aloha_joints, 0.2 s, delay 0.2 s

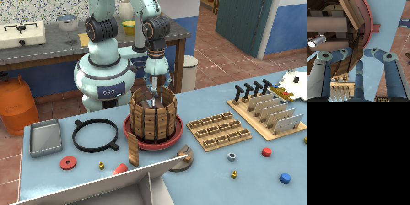R joints -18 10 120 -4 40 -129, 376 123 150, 4 1 -100, -86 50 -3, 29, tips 0 -25 146, 18 12 145, -18 12 146. Torso joints 280. Base. Camera 1129 -180 687, -75 29 -59, 36 93 1
[-0.316, 0.181, 2.095, -0.073, 0.705, -2.247, 0.20, 0.000, -0.025, 0.146, 0.018, 0.012, 0.145, -0.018, 0.012, 0.146, 0.280, 0.000, 0.000, 0.000]

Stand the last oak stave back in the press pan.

[-0.313, 0.092, 2.008, -0.069, 0.888, -2.219, 0.23, 0.000, -0.025, 0.147, 0.021, 0.012, 0.146, -0.021, 0.012, 0.147, 0.280, 0.000, 0.000, 0.000]
